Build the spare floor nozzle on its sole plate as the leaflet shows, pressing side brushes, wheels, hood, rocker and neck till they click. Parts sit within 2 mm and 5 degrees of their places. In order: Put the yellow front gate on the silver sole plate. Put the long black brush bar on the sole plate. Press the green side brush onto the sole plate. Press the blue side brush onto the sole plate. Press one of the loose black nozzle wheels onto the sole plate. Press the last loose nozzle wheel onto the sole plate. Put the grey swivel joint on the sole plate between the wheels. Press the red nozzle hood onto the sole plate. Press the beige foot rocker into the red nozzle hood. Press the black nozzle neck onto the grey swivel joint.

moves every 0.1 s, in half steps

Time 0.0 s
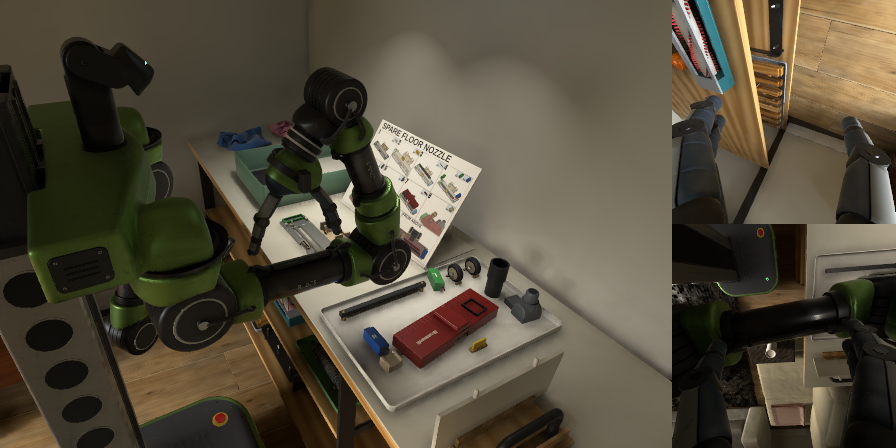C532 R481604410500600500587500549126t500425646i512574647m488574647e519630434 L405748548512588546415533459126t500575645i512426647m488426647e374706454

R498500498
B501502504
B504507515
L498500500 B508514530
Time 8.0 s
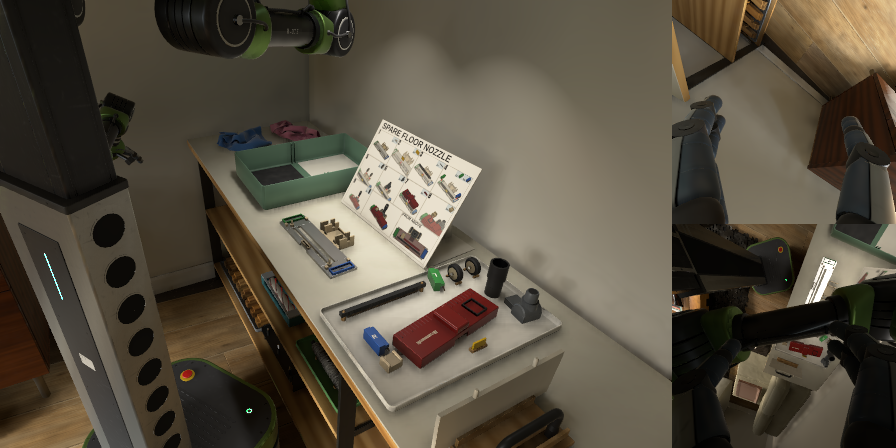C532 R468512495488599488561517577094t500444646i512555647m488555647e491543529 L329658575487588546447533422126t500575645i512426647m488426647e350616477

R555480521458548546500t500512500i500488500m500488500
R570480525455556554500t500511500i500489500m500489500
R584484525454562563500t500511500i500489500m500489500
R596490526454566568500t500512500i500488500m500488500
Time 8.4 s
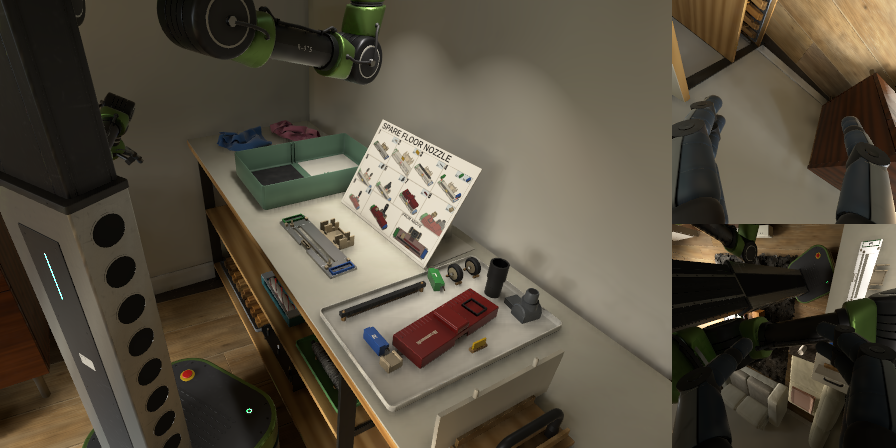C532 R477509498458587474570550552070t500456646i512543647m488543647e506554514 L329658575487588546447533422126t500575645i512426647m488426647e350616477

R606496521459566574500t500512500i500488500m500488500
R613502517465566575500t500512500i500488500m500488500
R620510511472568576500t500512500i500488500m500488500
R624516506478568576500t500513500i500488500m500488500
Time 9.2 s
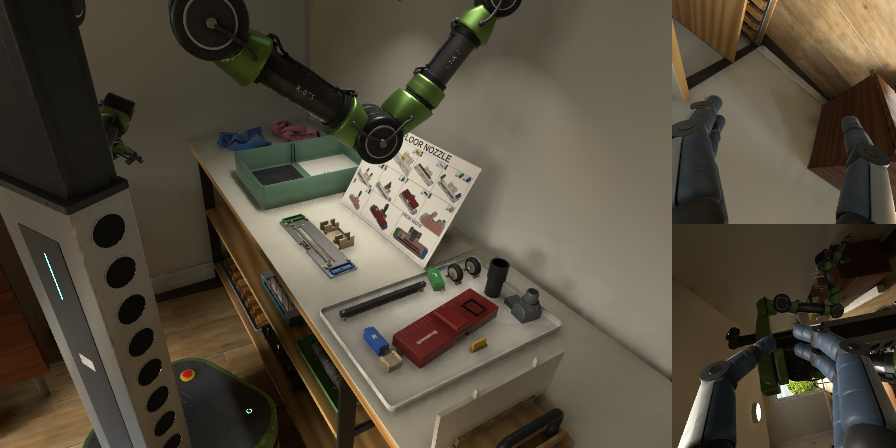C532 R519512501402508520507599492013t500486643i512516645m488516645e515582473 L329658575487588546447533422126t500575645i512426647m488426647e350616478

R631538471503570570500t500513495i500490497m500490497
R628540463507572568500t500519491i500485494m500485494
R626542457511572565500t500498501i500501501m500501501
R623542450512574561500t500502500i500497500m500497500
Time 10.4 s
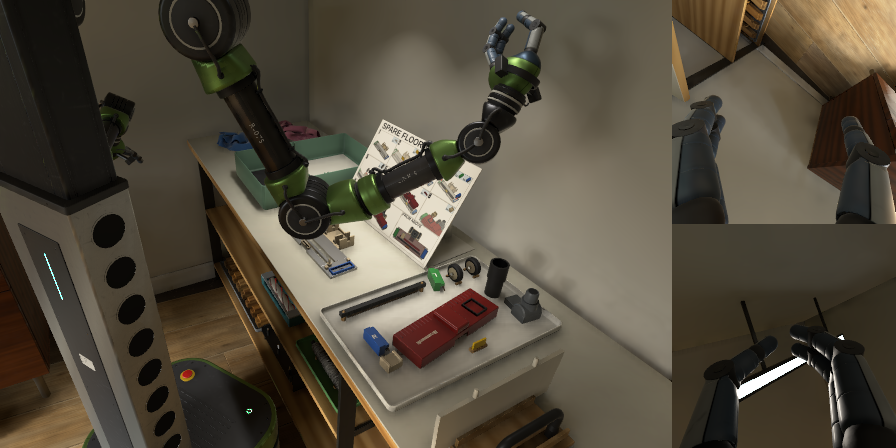C532 R579531473518439577443557559013t500484646i512515646m488515646e482612447 L329658575487588546447533422126t500575645i512426647m488426647e350616478

R553538425508570559500
R541542428506566562500
R528552438502560564500
R520562449499552567500
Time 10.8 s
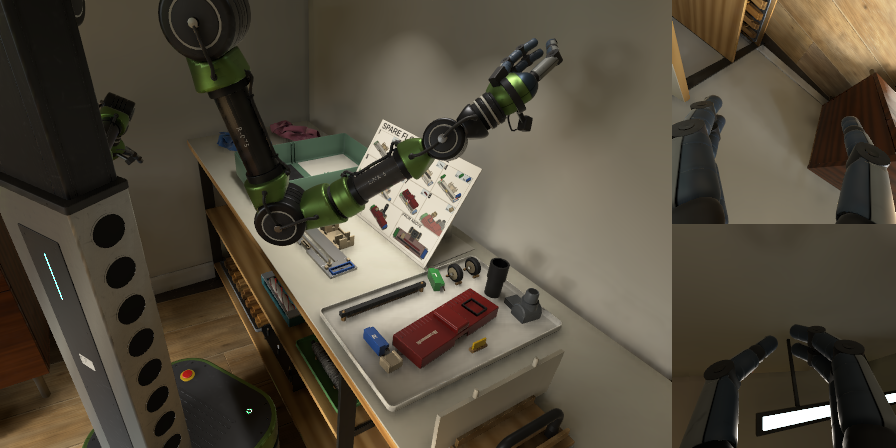C532 R588540462564452560453537580013t500484646i512515646m488515646e471616447 L329658575487588546447533422126t500575645i512426647m488426647e350616478

R511576462493544571500
R505590473490534576500
R498610486484526579500
R497624494482518581500
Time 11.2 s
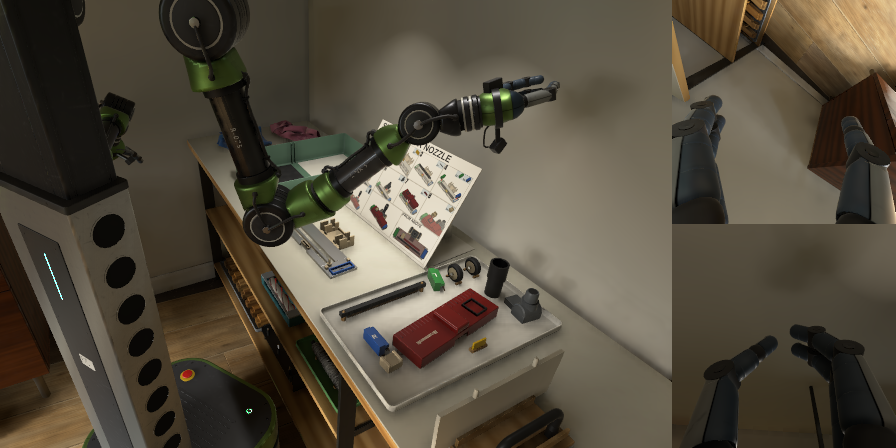C532 R590556457588488546457523587013t500484646i512515646m488515646e464618448 L329658575487588546447533422126t500575645i512426647m488426647e350616478

R496636501478512580500
R496644501476506580500
R497652496476502578500
R499656490476498576500
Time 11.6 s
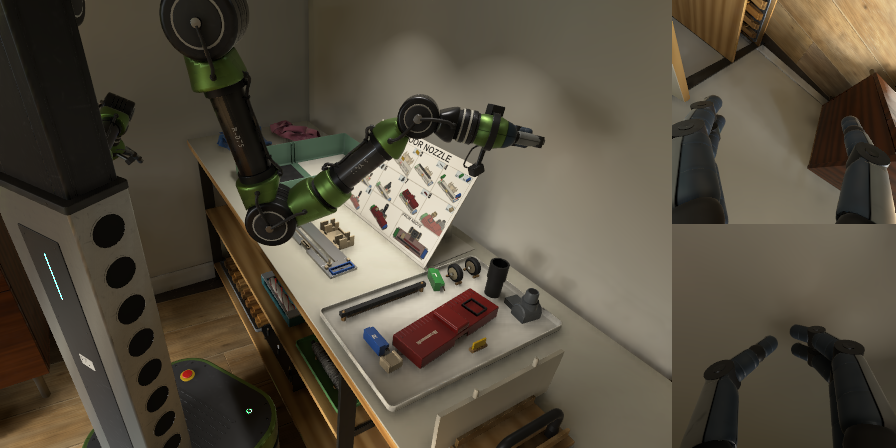C532 R591582456585533541452513587013t500484646i512515646m488515646e465618449 L329658575487588546447533422126t500575645i512426647m488426647e350616478

R500658482476496576500
R501658474477494574500
R499658462477496572500
R498658452479496571500
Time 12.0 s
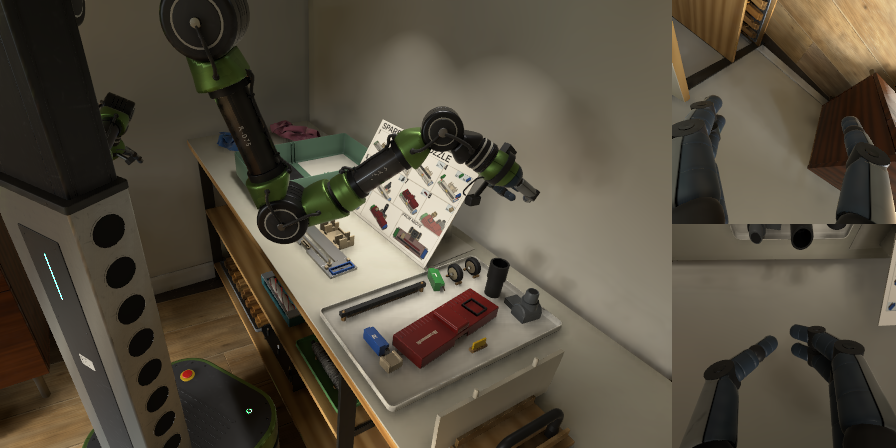C532 R591609452562569537446503584013t500484646i512515646m488515646e471616449 L329658575487588546447533422126t500575645i512426647m488426647e350616478

R492656442481496569500
R489652433483496569500
R482646426486496566500
R476640422488498564500
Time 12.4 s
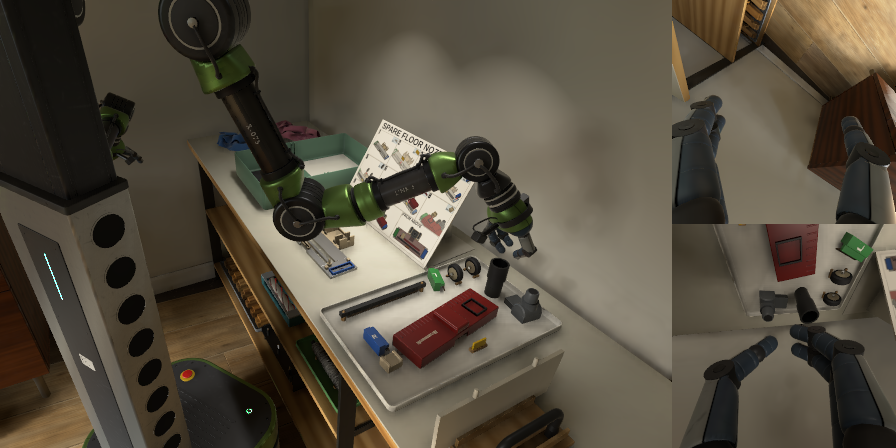C532 R588635441529590531445490583013t500484646i512515646m488515646e480613446 L329658575487588546447533422126t500575645i512426647m488426647e350616478

R468628422489500558500
R464614424493500553500
R463596430494500545500
R464580440495500539500
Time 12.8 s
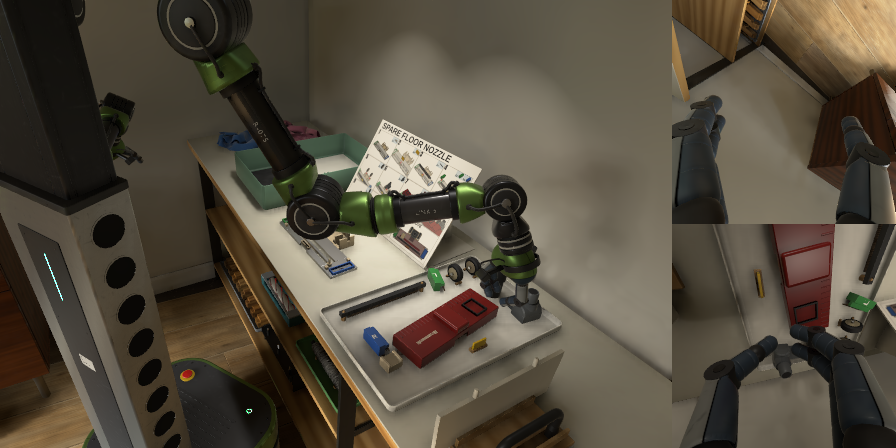C532 R582654429501596527450477584013t500484646i512515646m488515646e487609442 L329658575487588546447533422126t500575645i512426647m488426647e350616478

R466564452496500531500
R469550462497500525500
R476534471498500516500
R481520480499500510500
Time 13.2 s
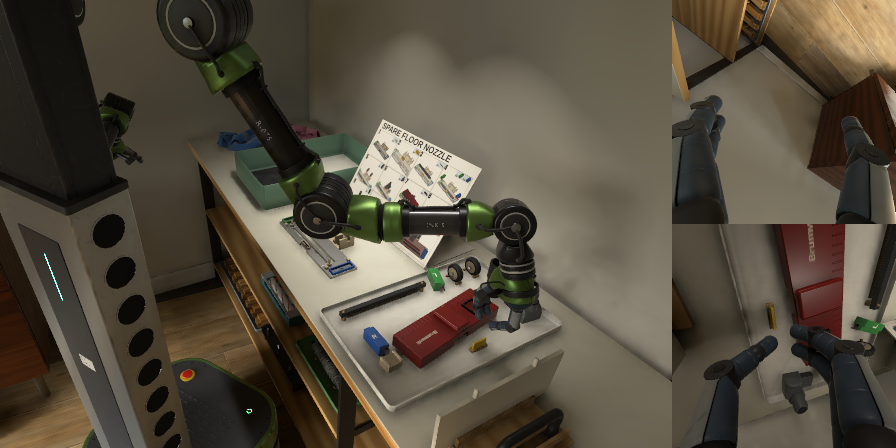C532 R578663423488596526454471584013t500484646i512515646m488515646e491607440 L329658575487588546447533422126t500575645i512426647m488426647e350616478

R489510489
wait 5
R496496499
hold
hold
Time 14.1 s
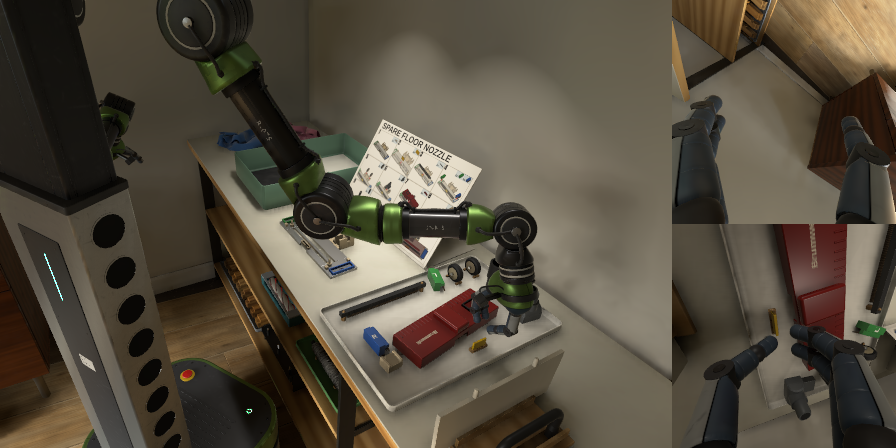C532 R577664422486596526454471584013t500484646i512515646m488515646e491606439 L329658575487588546447533422126t500575645i512426647m488426647e350616478

hold
R494520503492500497500t500501500
R493542507485500494500i500499500m500499500
R491560511483498492500
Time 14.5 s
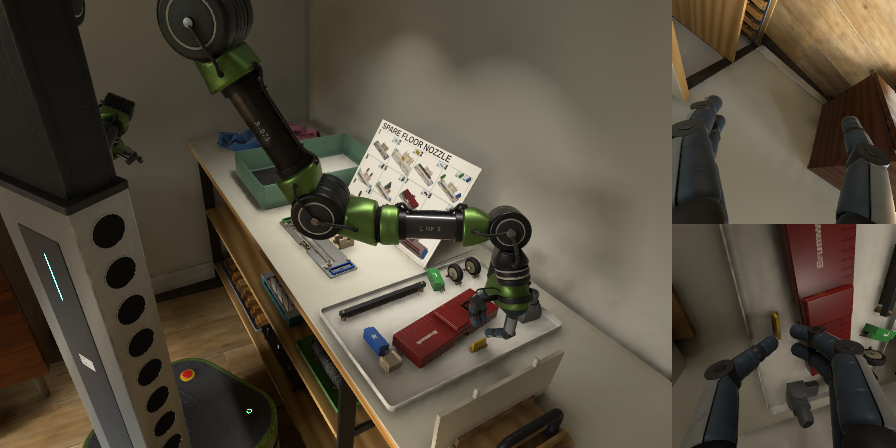C532 R576668422488597521454476585012t500485646i512515646m488515646e490607440 L329658575487588546447533422126t500575645i512426647m488426647e350616478

R493560509485498492500
R495554505489498493500
R494544503
R496526501
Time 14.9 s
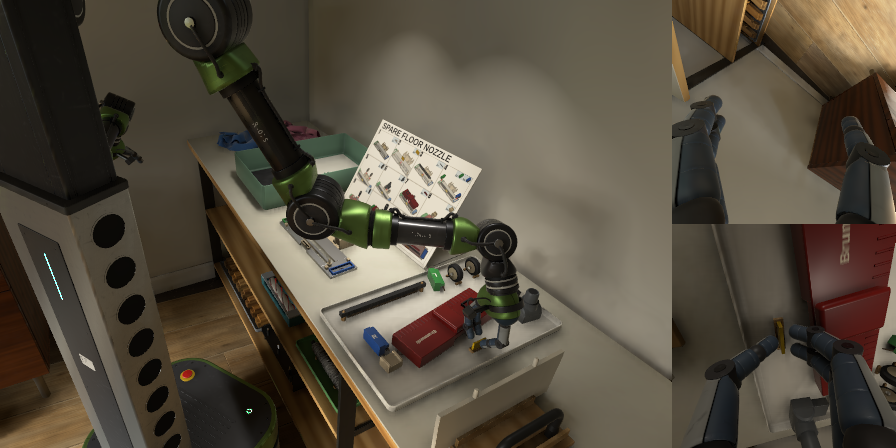C532 R576677423491598515452482586011t500485646i512514646m488514646e487609442 L329658575487588546447533422126t500575645i512426647m488426647e350616478

R496512501
hold
hold
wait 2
Rt500504500i500497500m500496500
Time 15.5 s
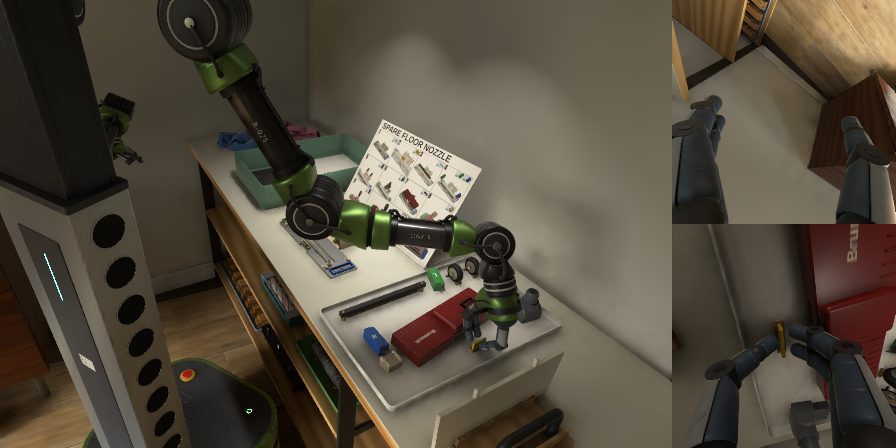C532 R576678423491598515452482586011t500485646i512514646m488514646e487609443 L329658575487588546447533422126t500575645i512426647m488426647e350616478

Rt500505500i500496500
R500498500t500505500i500496500m500495500
Rt500505500i500495500m500495500
Rt500503500i500495500m500495500
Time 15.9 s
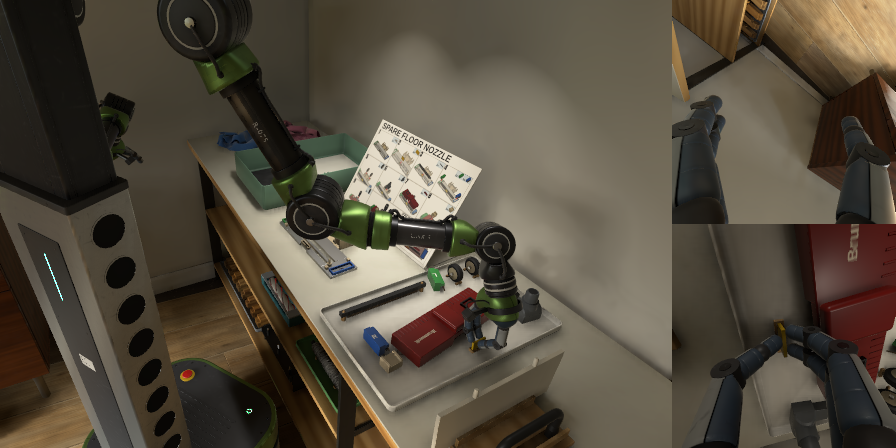C532 R576678423491598515452482586003t500490646i512510647m488510647e487609443 L329658575487588546447533422126t500575645i512426647m488426647e350616478

Rt500506497i500496498m500496498
Rt500518490i500488494m500488494
Rt500528482i500480489m500479489
Rt500530480i500477487m500476487
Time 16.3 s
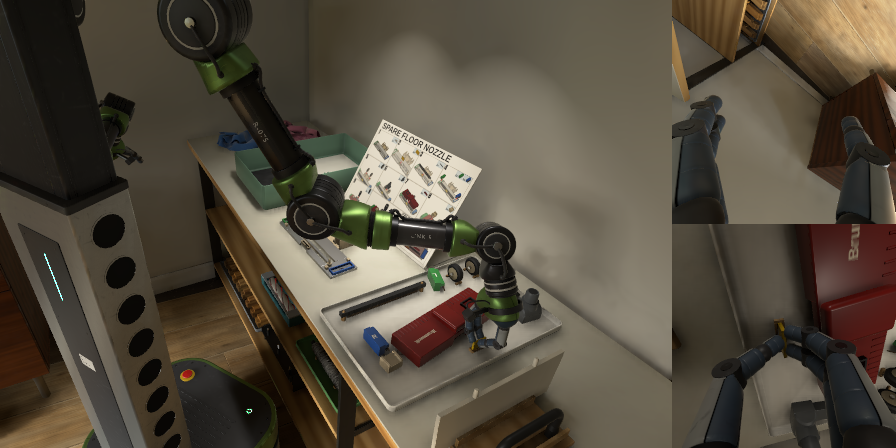C532 R576678423491598515452482586000t500492644i512508646m488508646e487609443 L329658575487588546447533422126t500575645i512426647m488426647e350616478

Ri500476487
Rm500476487
Rt500528482
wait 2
R496490501
R496478501
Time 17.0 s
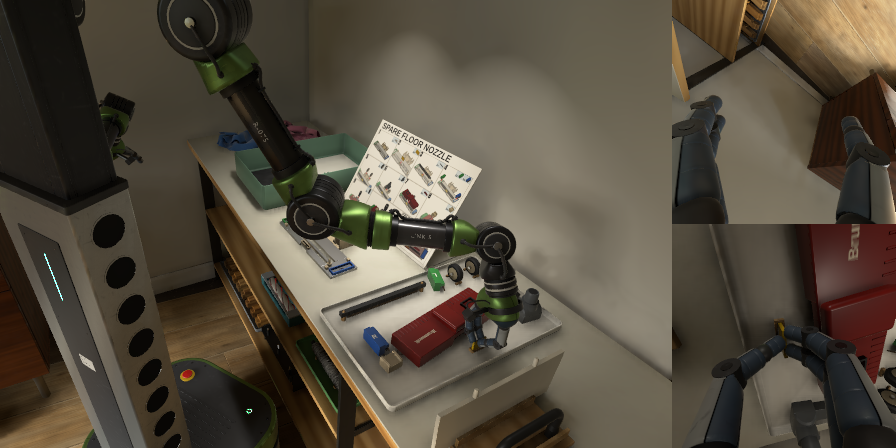C532 R576677423491598515452482586000t500493644i512508646m488508646e487609443 L329658575487588546447533422126t500575645i512426647m488426647e350616478

R489456508500498500500
R480438517500492500500
R462420533500484500500
R444412550500476500500
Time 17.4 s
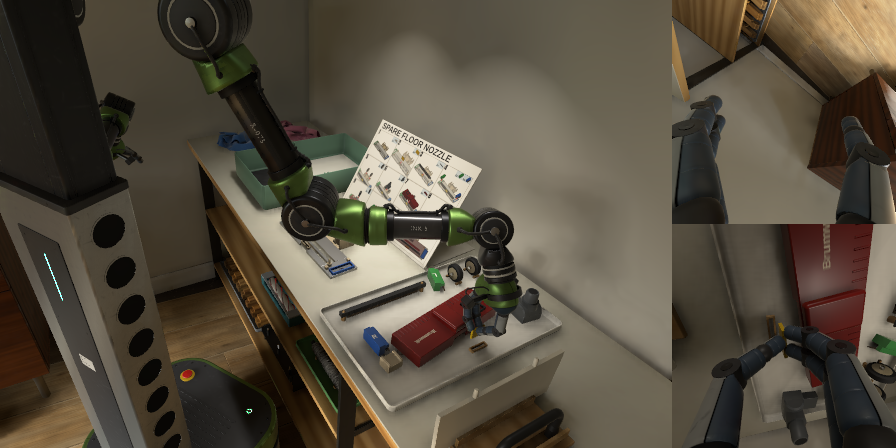C532 R574669425491599515449483584000t500493644i512508646m488508646e484611444 L329658575487588546447533422126t500575645i512426647m488426647e350616478

R422418571500464500500
R403434589500456500500
R387458606500448502500
R376478615502444502500
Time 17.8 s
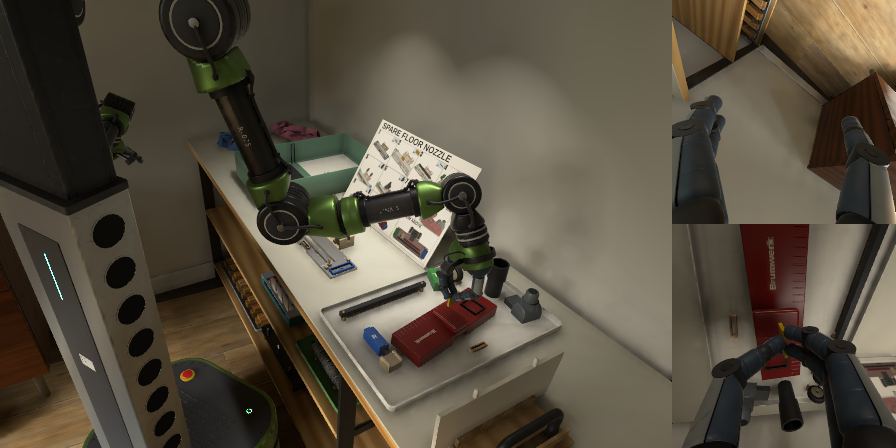C532 R560657439488599512432484571000t500493644i512508646m488508646e469616448 L329658575487588546447533422126t500575645i512426647m488426647e350616478

R370490620502440502500
R367496622502438502500
R367498622500438502500
R367500624502438502500
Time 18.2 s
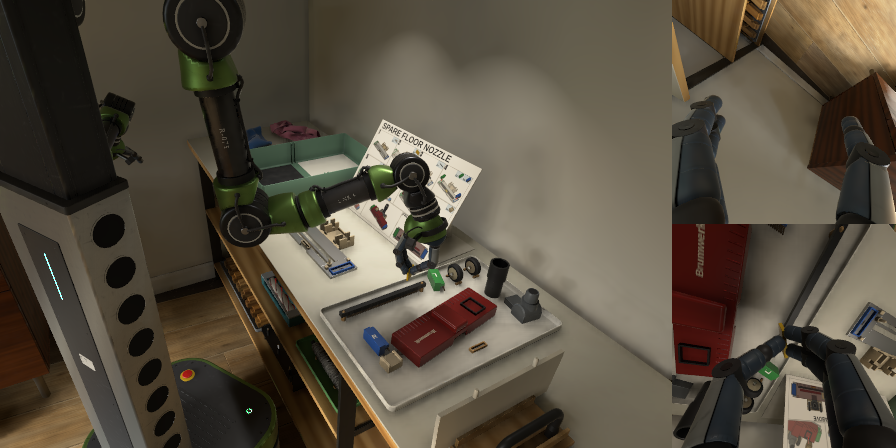C532 R539656459485599507412483544000t500493644i512508646m488508646e449620450 L329658575487588546447533422126t500575645i512426647m488426647e350616478

R367500624502440502500
R367502624502440502500
R367502622502440502500
R367500622502438502500
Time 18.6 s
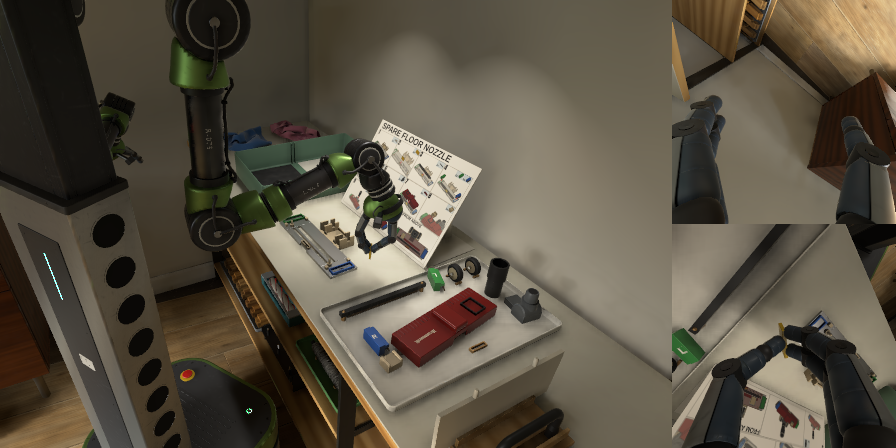C532 R521656476483599502403483516000t500493644i512508646m488508646e434619445 L329658575487588546447533422126t500575645i512426647m488426647e350616478

R367500622502438502500
R369500622502440502500
R374502617502442502500t500527483m500476486
R383502608502448502500
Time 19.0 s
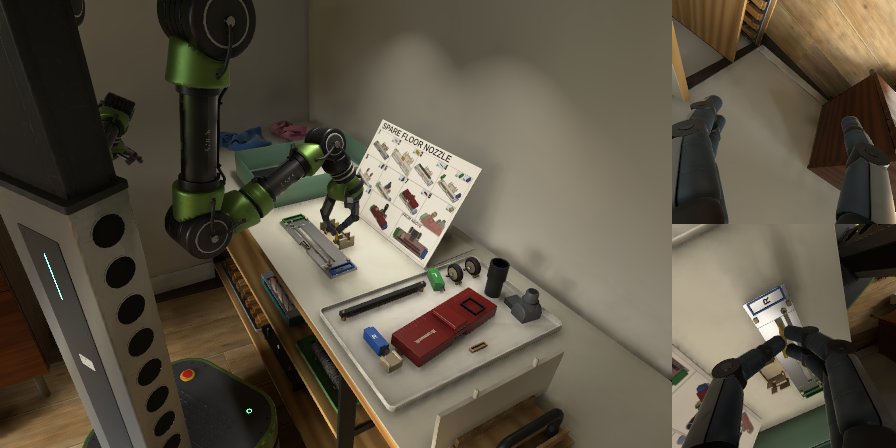C532 R497656499484599495404483478000t500493644i512508646m488508646e431618436 L329658575487588546447533422126t500575645i512426647m488426647e350616478

R397504594502454502500
R414508580502462502500
R431516561502470502500
R448524547502476502500
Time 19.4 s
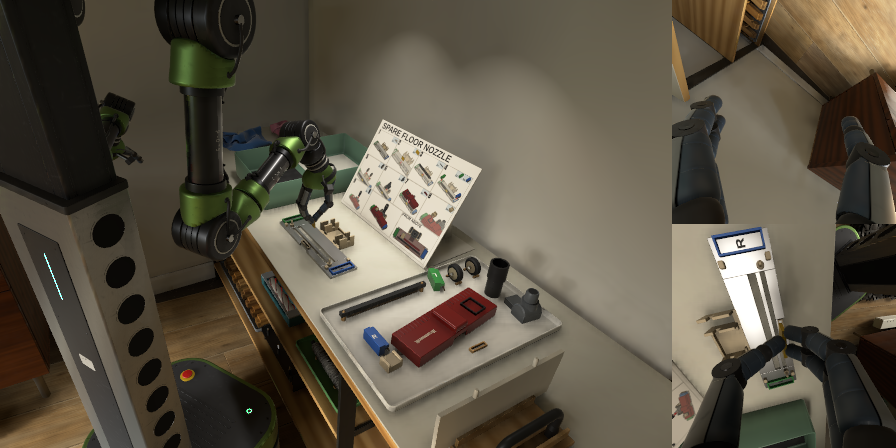C532 R482657512485599491412483456000t500493644i512508646m488508646e436619435 L329658575487588546447533422126t500575645i512426647m488426647e350616478

R466532531
R480538517502492502500
R491540507
R494538503i500475486
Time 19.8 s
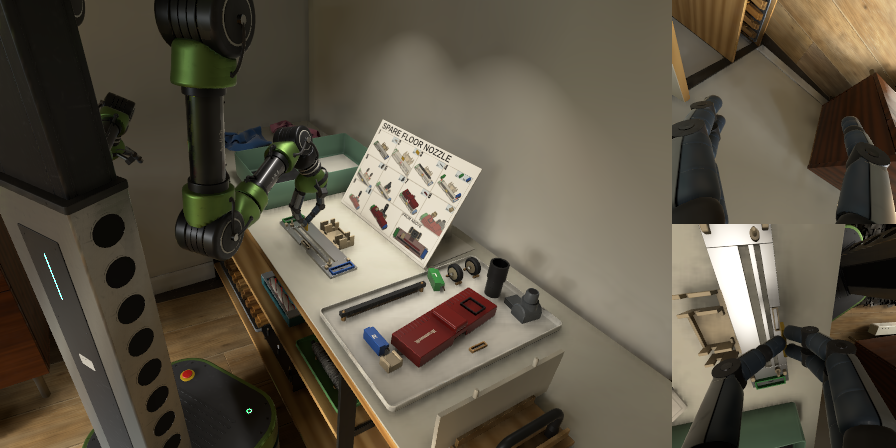C532 R478662516485598491415483450000t500493644i512508646m488508646e437619435 L329658575487588546447533422126t500575645i512426647m488426647e350616478

R496532501
R496524499
R498516498
hold
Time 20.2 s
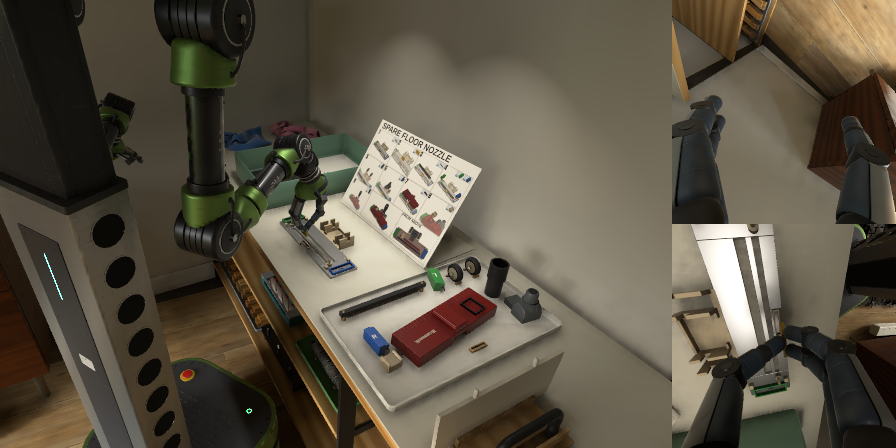C532 R478668517485598491415482450000t500493644i512508646m488508646e437619434 L329658575487588546447533422126t500575645i512426647m488426647e350616478

hold
hold
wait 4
R497510496501498496500
R499520494503498492500
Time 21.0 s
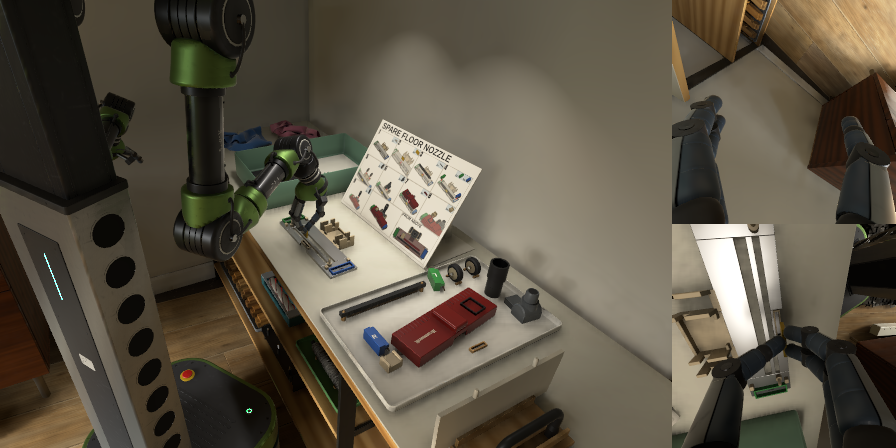C532 R478668517485598491415483450000t500493644i512508646m488508646e436618434 L329658575487588546447533422126t500575645i512426647m488426647e350616478

R499530494
R499534496503498496500t500526484m500475485
R500532498
R498528498
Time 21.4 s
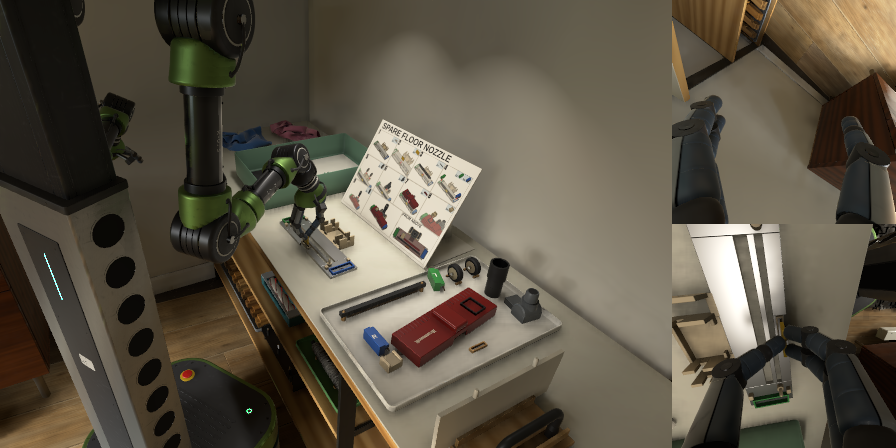C532 R479674516488599493415486449000t500493644i512508646m488508646e436618431 L329658575487588546447533422126t500575645i512426647m488426647e350616478

R498522500
R496520501
R496518499
R496516499
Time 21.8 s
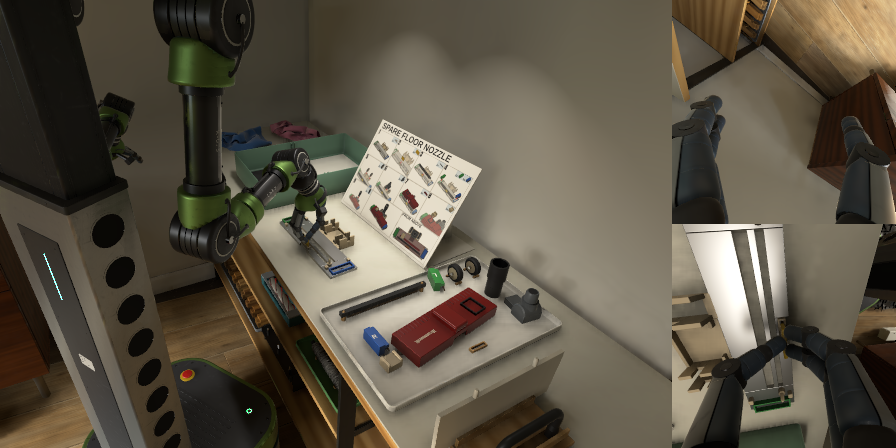C532 R479676516489599494415487448000t500494643i512508646m488508645e435618431 L329658575487588546447533422126t500575645i512426647m488426647e350616478

Rt500528482i500476487m500477488
hold
hold
R494508499
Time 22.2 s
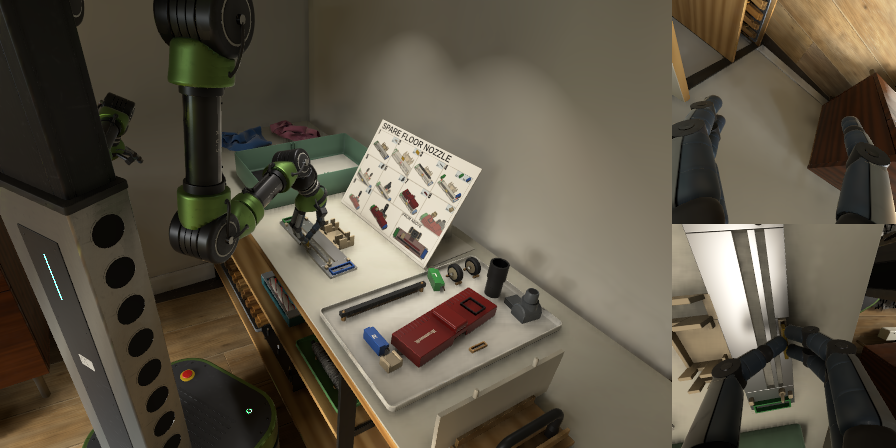C532 R479676516489599494415487448000t500494643i512509646m488508645e435618431 L329658575487588546447533422126t500575645i512426647m488426647e350616478

R494500499
R494494499
R496488499
R496486499
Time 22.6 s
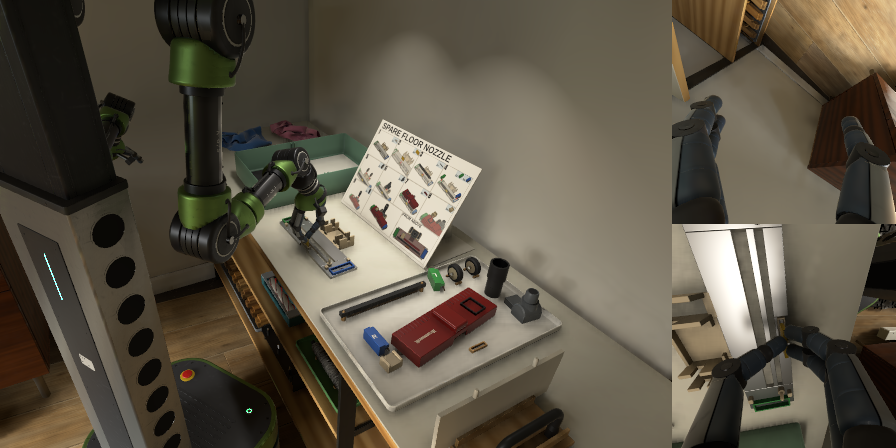C532 R479675516488599494415487449000t500494643i512509646m488509645e435618431 L329658575487588546447533422126t500575645i512426647m488426647e350616478

R498484498
R498488498
R498492498
hold
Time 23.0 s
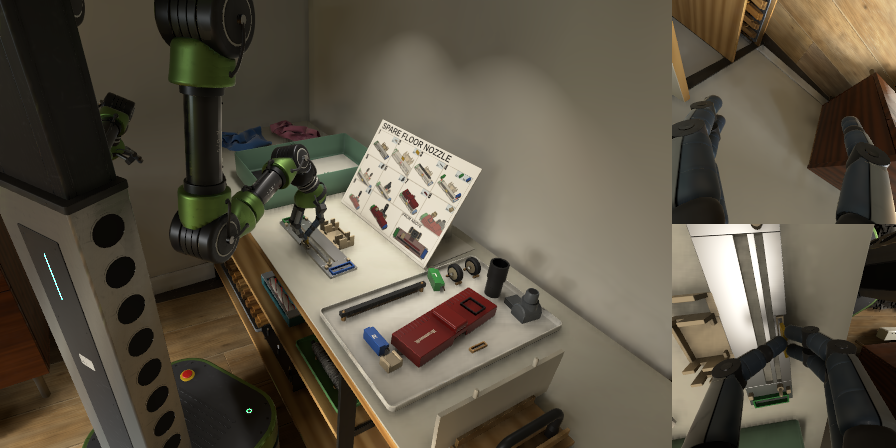C532 R479673516488599493415487449000t500494643i512509646m488509646e435618431 L329658575487588546447533422126t500575645i512426647m488426647e350616478

hold
hold
R496502499514504514500
R494506499525506525500
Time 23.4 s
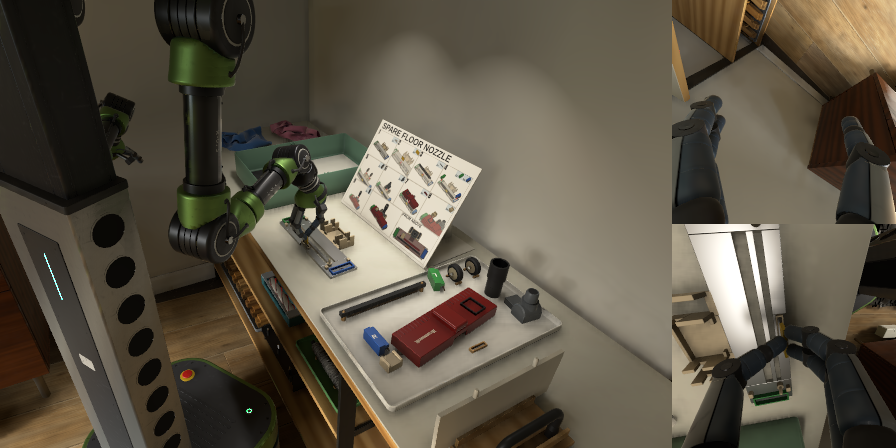C532 R478673516485599496415485449000t500494643i512509646m488509646e435618431 L329658575487588546447533422126t500575645i512426647m488426647e350616478

R494508499525506525500
R496508501
R498516500
R498524498t500527483i500476487m500475487
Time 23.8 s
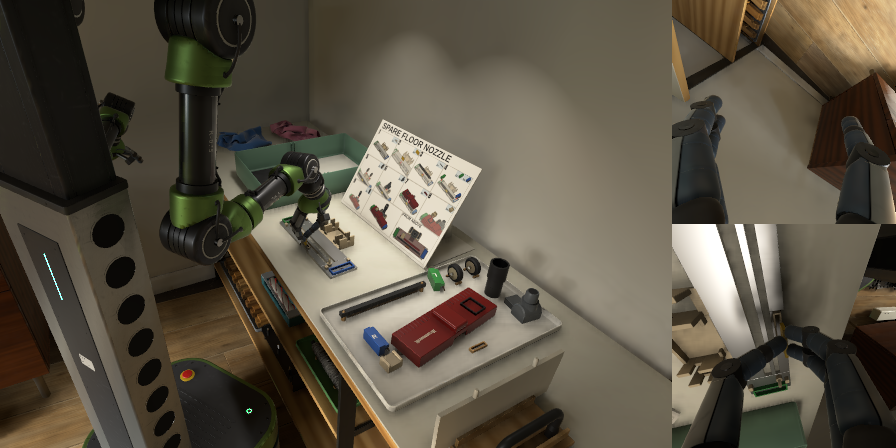C532 R478675516476597506416483449000t500495643i512509646m488509646e432617430 L329658575487588546447533422126t500575645i512426647m488426647e350616478

R498522498
hold
hold
hold
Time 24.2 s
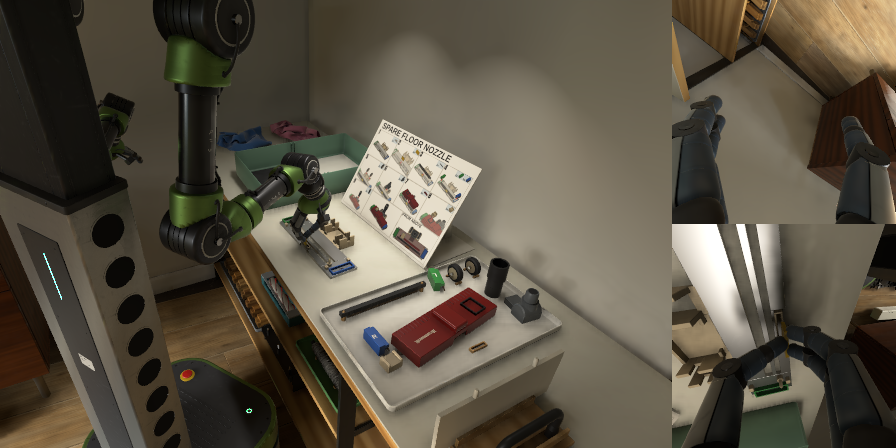C532 R478675517476597506416483449000t500496642i512510646m488510646e432617430 L329658575487588546447533422126t500575645i512426647m488426647e350616478

hold
R497510492
R497504494
R497496494
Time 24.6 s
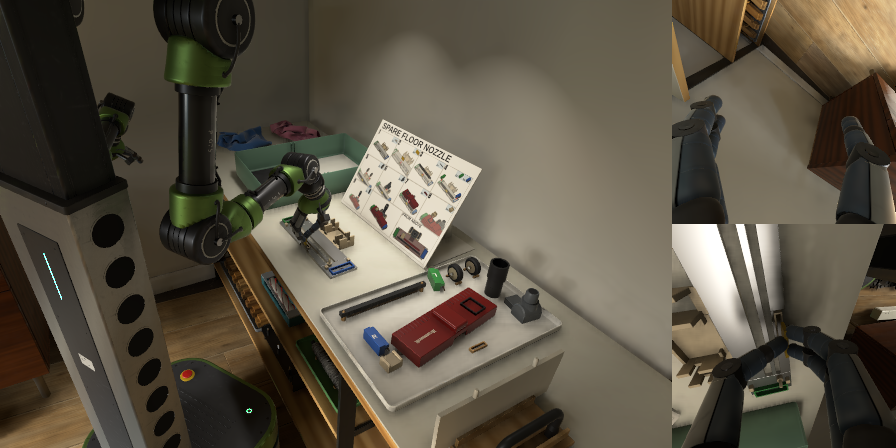C532 R478675517476597506416483449000t500495642i512510646m488510646e432617430 L329658575487588546447533422126t500575645i512426647m488426647e349616478

R497490494
R496488497
R496486499
R496488501
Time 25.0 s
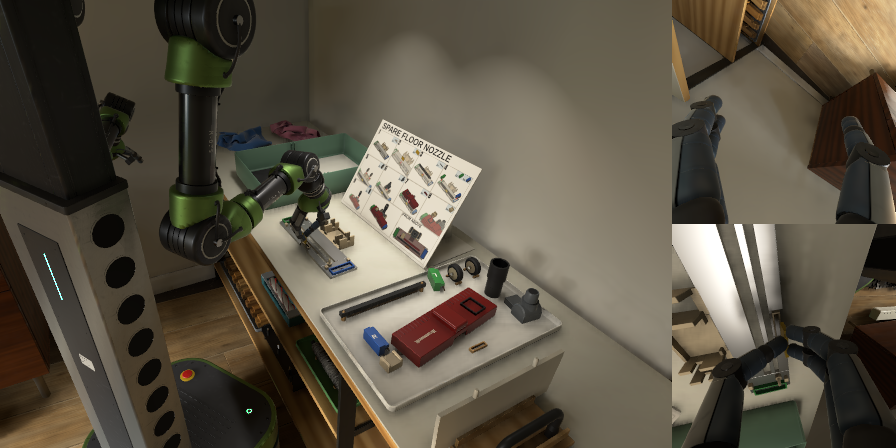C532 R478673516476597506416482449000t500495643i512510646m488509646e431617430 L329658575487588546447533422126t500575645i512426647m488426647e350616478

hold
hold
hold
R498498498
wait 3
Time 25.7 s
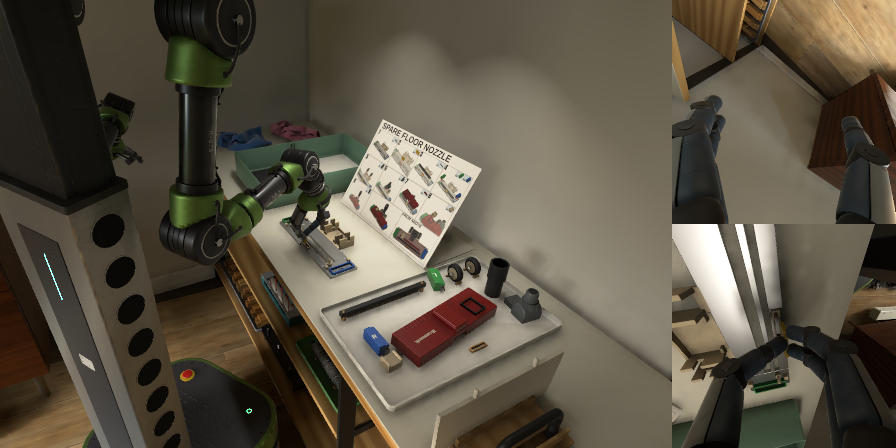C532 R478673516476597506416482449000t500495643i512510646m488509646e431617430 L329658575487588546447533422126t500575645i512426647m488426647e350616478

R502502500481496494500
R506504499466494488500
R506506501468494488500
R504506499481496492500
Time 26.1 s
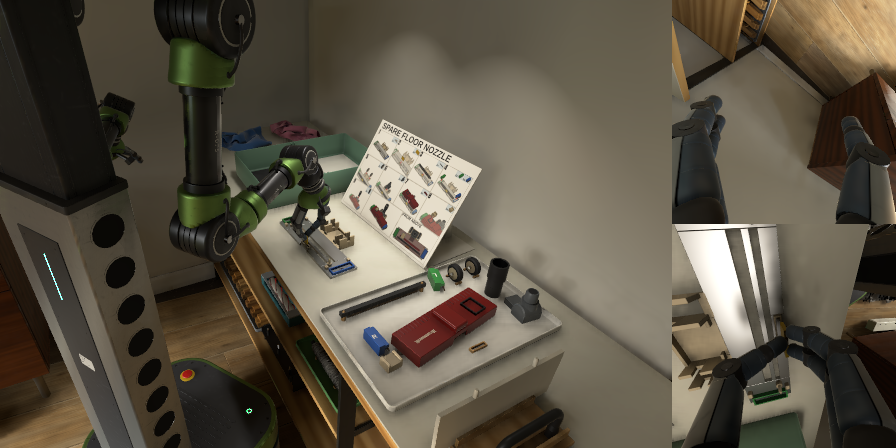C532 R479673516480598493416479449000t500495643i512510646m488509646e435618434 L329658575487588546447533422126t500575645i512426647m488426647e350616478

R500508498
R498512498
R498520498
R498524500
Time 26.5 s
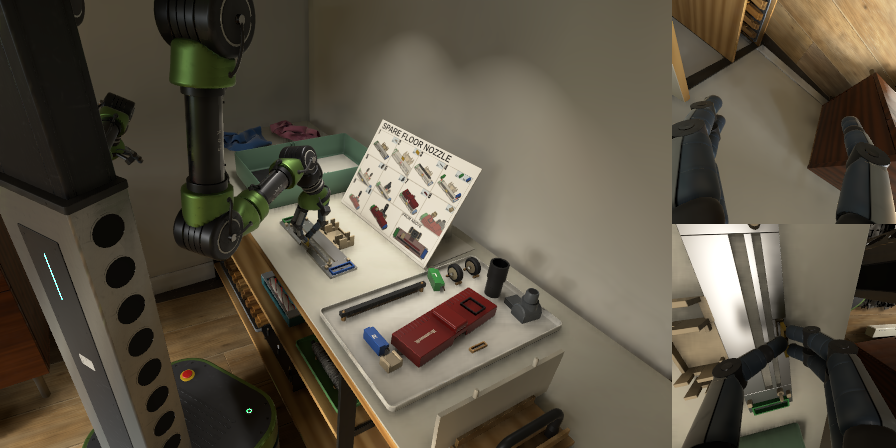C532 R479675515482598489416479449000t500495643i512510646m488510646e436619435 L329658575487588546447533422126t500575645i512426647m488426647e350616478

R498520500
R498520498
hold
hold
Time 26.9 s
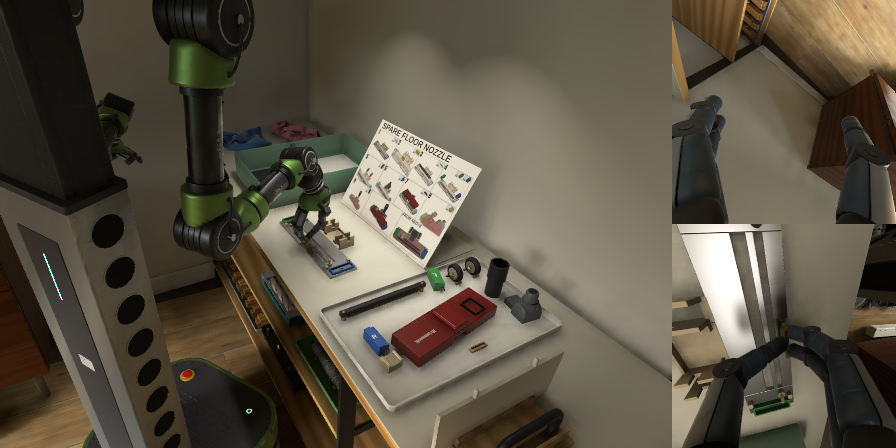C532 R479676516482598490416479449000t500496642i512510646m488510646e436619435 L329658575487588546447533422126t500575645i512426647m488426647e350616478

hold
R496512499
R496506499
R496498499
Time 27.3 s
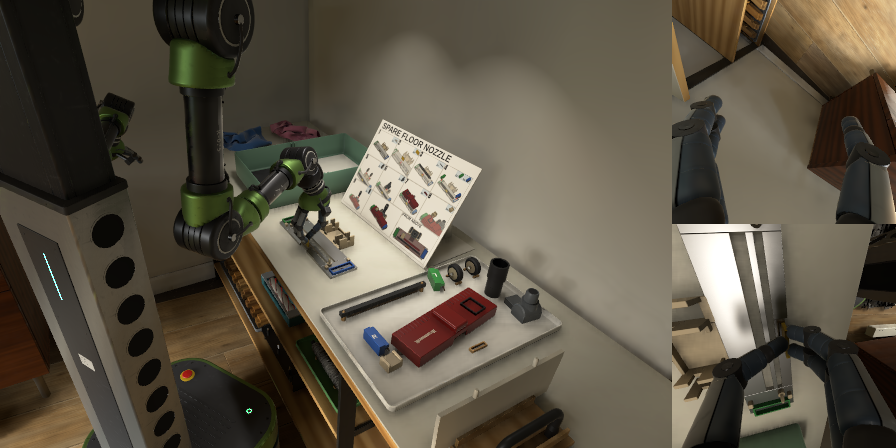C532 R479675516481598489416479449000t500496642i512510646m488510646e436619435 L329658575487588546447533422126t500575645i512426647m488426647e350616478

R496492499
R496488499
R498486498
R498488498
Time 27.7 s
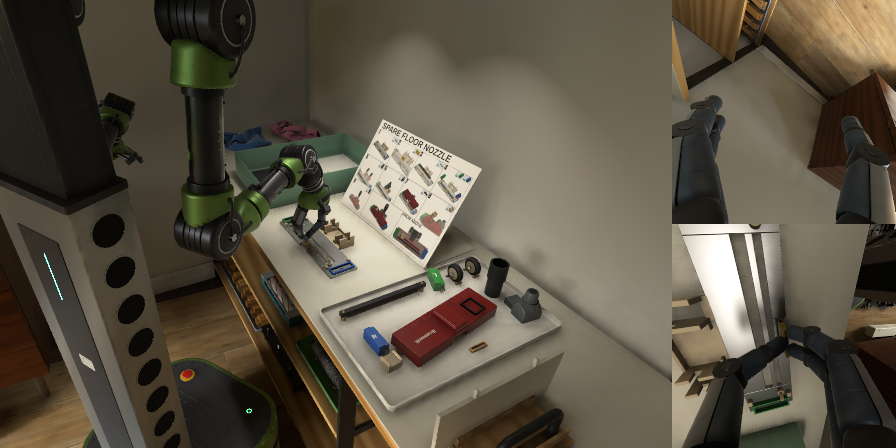C532 R479674516482598489416479449000t500496642i512510646m488510646e436619435 L329658575487588546447533422126t500575645i512426647m488426647e350616478

hold
R498496500
hold
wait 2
R496502501
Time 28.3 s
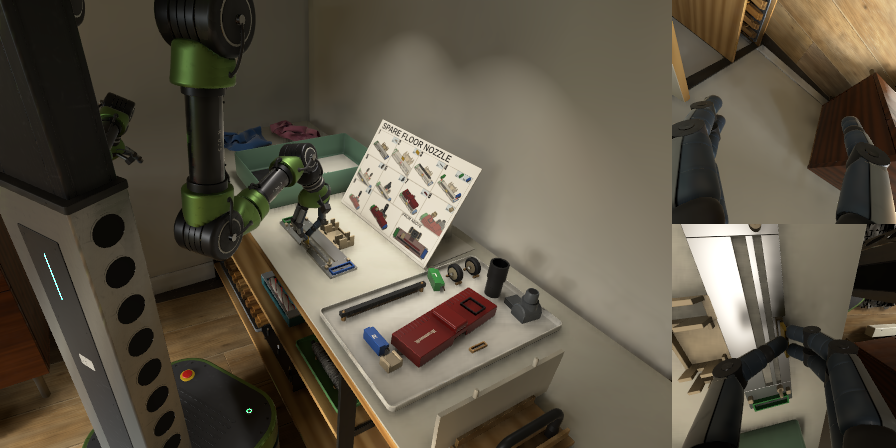C532 R479673516482598489416479449000t500496642i512510646m488510646e436619435 L329658575487588546447533422126t500575645i512426647m488426647e350616478

R496506501498498500500
R496508501
R496510501
R496518501
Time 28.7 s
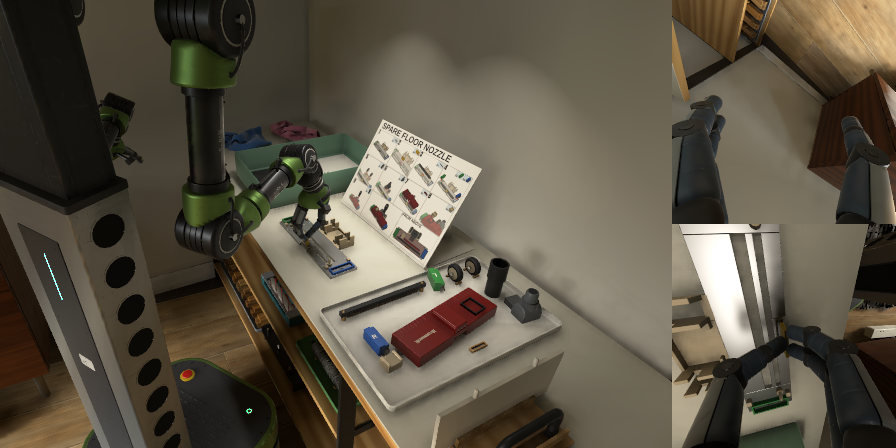C532 R479674516482598488417478449000t500496642i512510646m488510646e437619435 L329658575487588546447533422126t500575645i512426647m488426647e350616478

R498524500
R498520498
hold
R496518499
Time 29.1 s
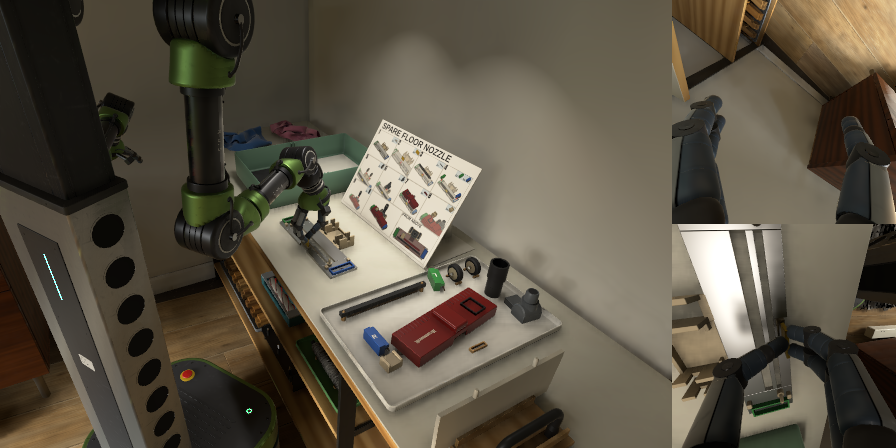C532 R479676516482598489417478449000t500496642i512511646m488510646e437619436 L329658575487588546447533422126t500575645i512426647m488426647e350616478

hold
hold
hold
R496512499 L498500500
R496504499
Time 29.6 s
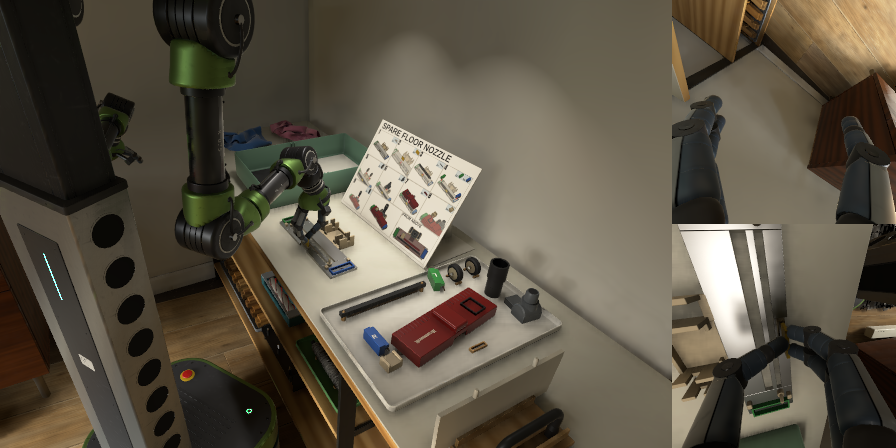C532 R479676516481598489417478449000t500496642i512511646m488510646e437619436 L329658575487588546447533422126t500575645i512426647m488426647e350616478

R496498499
R496492499
R496488499
R496486499
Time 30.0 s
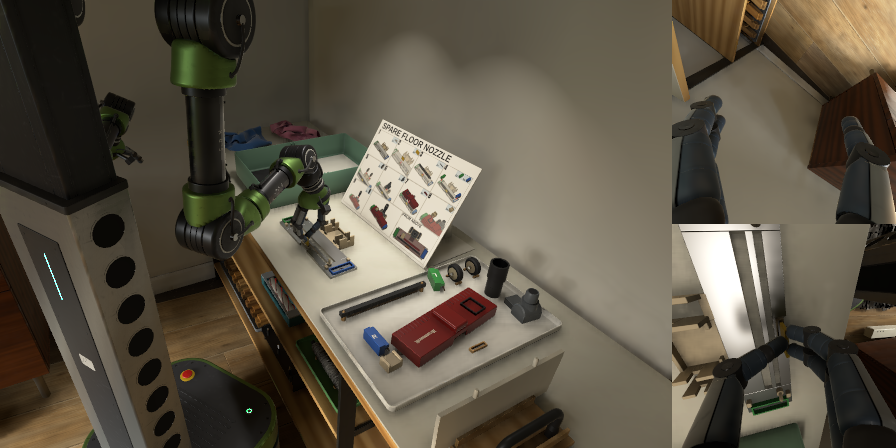C532 R479675516481598488417478449000t500496642i512510646m488510646e437619436 L329658575487588546447533422126t500575645i512426647m488426647e350616478

R498488498
R498492498
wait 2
R498498500
hold
